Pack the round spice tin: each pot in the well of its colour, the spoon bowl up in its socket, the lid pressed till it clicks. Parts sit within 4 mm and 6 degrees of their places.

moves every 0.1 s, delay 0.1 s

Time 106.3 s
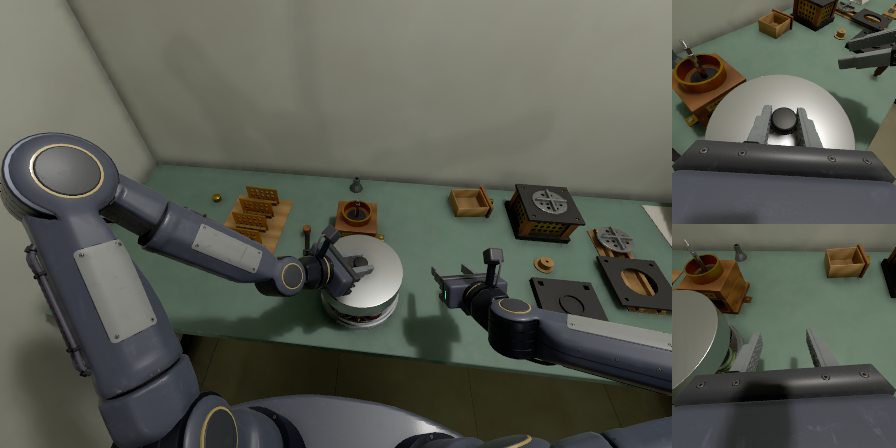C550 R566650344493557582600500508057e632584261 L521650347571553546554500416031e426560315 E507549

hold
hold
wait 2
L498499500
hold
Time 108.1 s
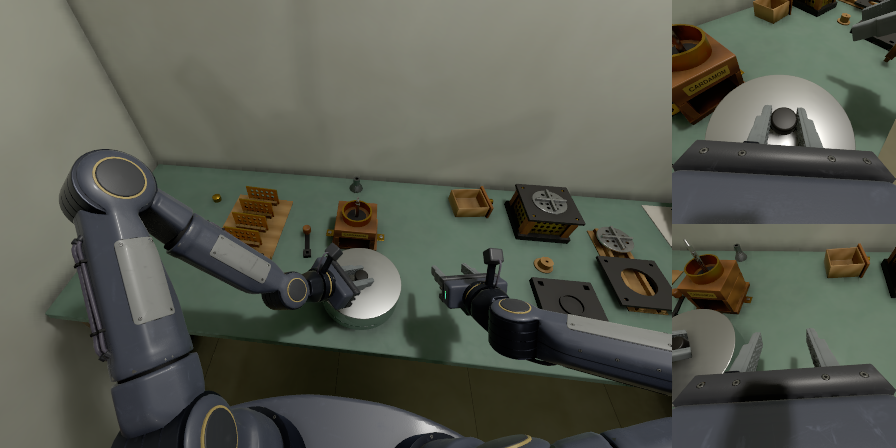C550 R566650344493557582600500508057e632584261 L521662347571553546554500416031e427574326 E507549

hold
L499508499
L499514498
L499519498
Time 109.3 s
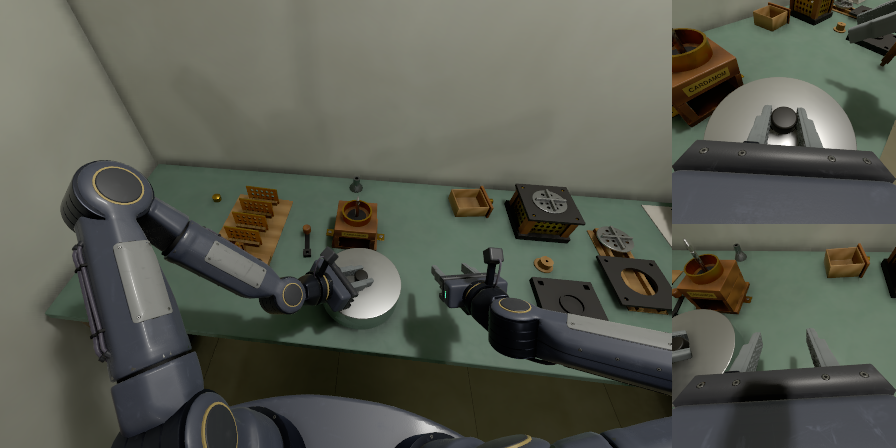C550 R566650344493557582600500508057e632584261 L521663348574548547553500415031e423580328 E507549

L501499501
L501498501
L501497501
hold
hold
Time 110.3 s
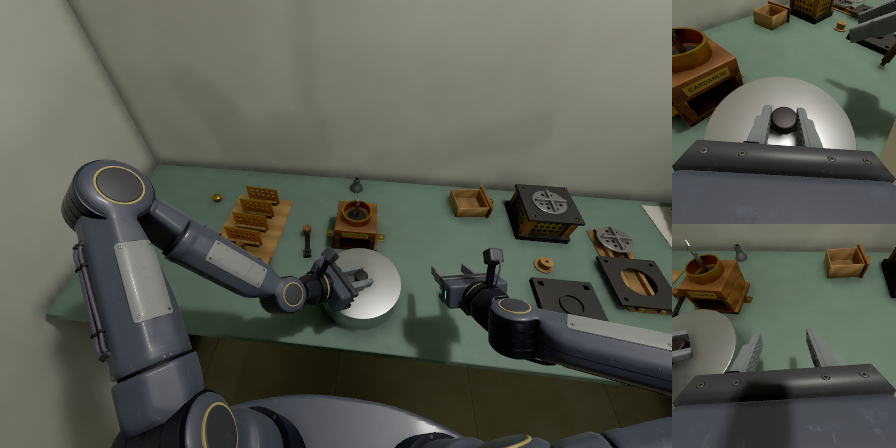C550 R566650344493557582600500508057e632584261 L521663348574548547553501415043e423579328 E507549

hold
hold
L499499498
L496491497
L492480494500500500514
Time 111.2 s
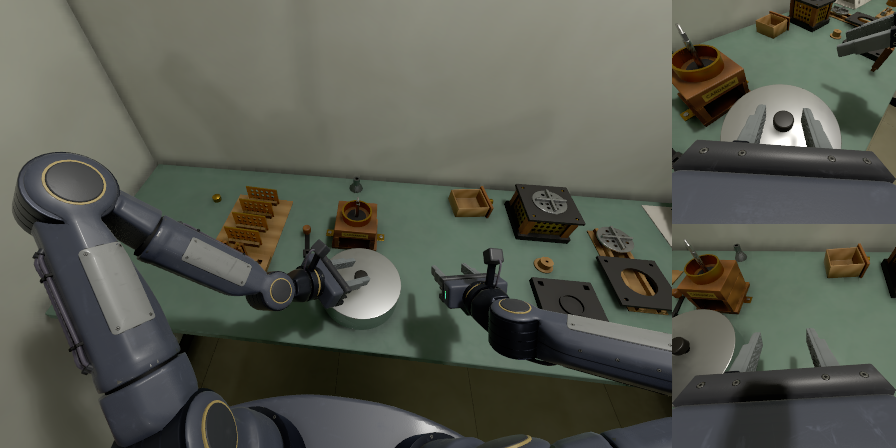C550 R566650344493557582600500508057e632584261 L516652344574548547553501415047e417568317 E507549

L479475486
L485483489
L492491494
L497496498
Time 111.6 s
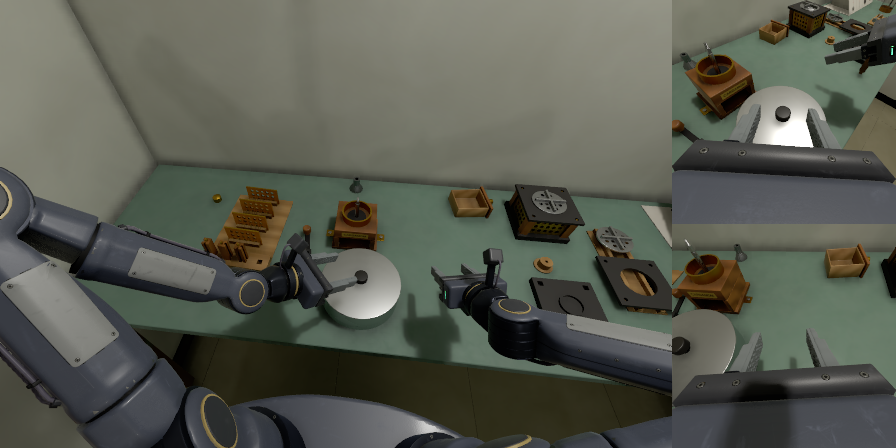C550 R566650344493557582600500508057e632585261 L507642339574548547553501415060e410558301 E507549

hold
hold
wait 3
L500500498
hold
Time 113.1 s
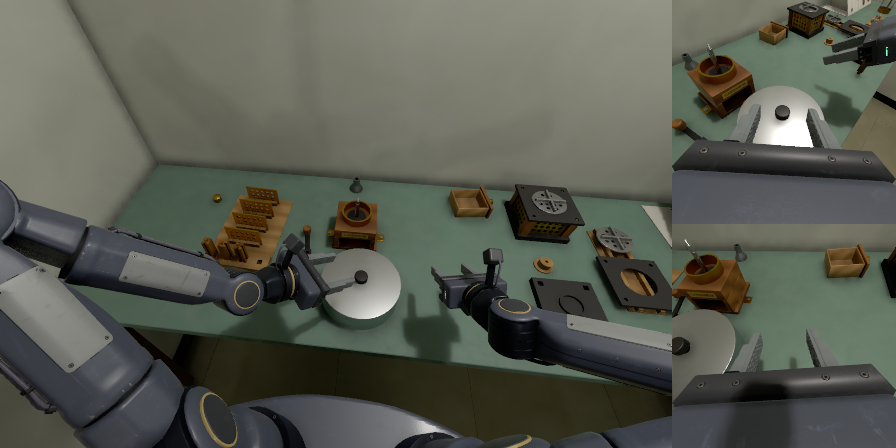C550 R566650344493557582600500508057e632585261 L507641338574548547553501415060e409557299 E507549

done
